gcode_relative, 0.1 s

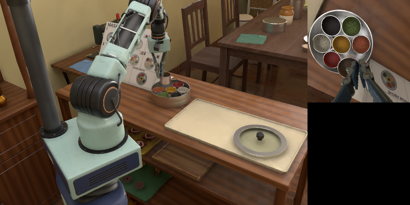R 511 417 959, -1 1 -100, -92 40 1, 4. Base. Camera -225 -736 1617, 44 74 -51, 84 -54 -6

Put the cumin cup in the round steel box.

G91 G1 X0.1 Y0.1 Z-2.8 A0.0 B0.0 C0.0 S0.0
